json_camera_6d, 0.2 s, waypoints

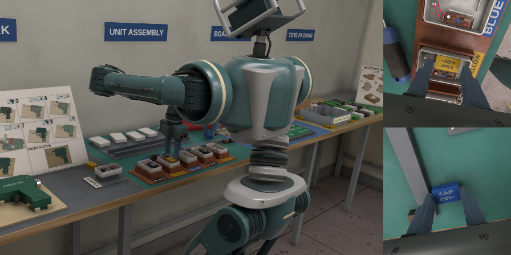R 82 22 1853, -9 95 31, -68 -28 68, 37. L -75 95 1495, -9 95 31, 68 28 -67, 40. Base. Camera 618, 9 -95 -30
{"right": {"position": [0.082, 0.022, 1.853], "rotation": [-0.726, 0.149, -0.671, -0.682, -0.282, 0.675], "gripper": 0.037}, "left": {"position": [-0.075, 0.095, 1.495], "rotation": [0.724, -0.150, 0.673, 0.684, 0.285, -0.672], "gripper": 0.040}, "base": [0.000, 0.000, 0.000]}

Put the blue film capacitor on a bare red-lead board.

{"right": {"position": [0.079, -0.001, 1.827], "rotation": [-0.723, 0.150, -0.674, -0.685, -0.282, 0.672], "gripper": 0.032}, "left": {"position": [-0.103, 0.079, 1.484], "rotation": [0.715, -0.158, 0.681, 0.693, 0.283, -0.662], "gripper": 0.040}, "base": [0.000, 0.000, 0.000]}
